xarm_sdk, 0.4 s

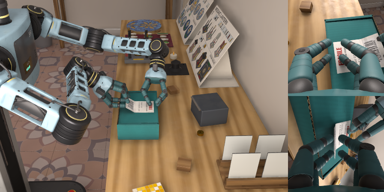R 445 -3 101, 78 0 -63, 63 -1 78, 8, tips 19 -12 131, 19 12 131, -19 12 131, -19 -12 131. L 554 -11 98, -14 -73 -67, -98 18 1, 17, tips 18 17 131, 19 -16 131, -19 -17 131, -19 14 131. Base. Camera 496 -1034 766, 2 85 -53, 100 -3 -1
right.set_servo_cartesian([445.5, -3.1, 101.2, 128.9, -0.1, 89.5])
right.set_gripper_position(61)
right.move_thumb(18.9, -11.9, 130.9)
right.move_index(18.6, 12.3, 131.3)
right.move_middle(-18.6, 11.9, 130.7)
right.move_ring(-18.6, -11.7, 130.6)
left.set_servo_cartesian([554.3, -10.8, 97.5, 179.1, -48.2, -99.5])
left.set_gripper_position(128)
left.move_thumb(18.5, 16.8, 131.2)
left.move_index(18.6, -16.2, 130.8)
left.move_middle(-18.6, -17.2, 131.1)
left.move_ring(-18.6, 14.1, 130.5)
base.move(0.0, 0.0, 0.0)

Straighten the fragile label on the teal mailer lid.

right.set_servo_cartesian([447.7, -3.1, 100.3, 129.0, -0.1, 89.5])
right.set_gripper_position(62)
right.move_thumb(19.0, -11.8, 130.9)
right.move_index(18.6, 12.1, 131.3)
right.move_middle(-18.6, 12.0, 130.6)
right.move_ring(-18.6, -11.6, 130.7)
left.set_servo_cartesian([557.1, -9.9, 90.8, 180.2, -48.0, -100.2])
left.set_gripper_position(129)
left.move_thumb(18.5, 16.5, 131.4)
left.move_index(18.6, -16.3, 131.0)
left.move_middle(-18.6, -16.8, 130.9)
left.move_ring(-18.6, 3.8, 126.7)
base.move(0.1, 0.0, 0.0)
